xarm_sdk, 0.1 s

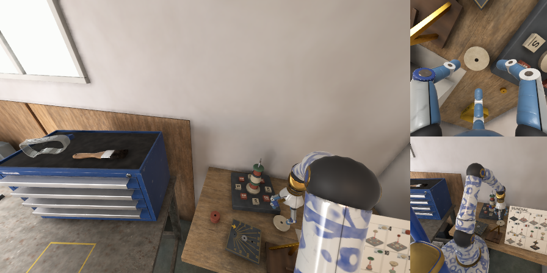R 486 -103 115, -1 -3 -100, 100 10 -1, 75, tips 0 -46 146, 39 23 147, -40 23 146. Base. Camera 27 171 771, 82 19 -53, 23 -97 0
arm.set_servo_cartesian([486.1, -103.1, 114.8, -179.2, 1.5, 95.5])
arm.set_gripper_position(450)
arm.move_thumb(0.0, -45.7, 146.4)
arm.move_index(39.1, 23.1, 146.8)
arm.move_middle(-39.6, 22.8, 146.4)
base.move(0.0, 0.0, 0.0)

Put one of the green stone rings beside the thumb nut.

arm.set_servo_cartesian([500.1, -92.6, 175.6, -179.2, 1.5, 96.0])
arm.set_gripper_position(391)
arm.move_thumb(0.0, -44.8, 146.4)
arm.move_index(39.1, 22.1, 146.8)
arm.move_middle(-38.6, 22.8, 146.3)
base.move(0.1, 0.1, 0.0)
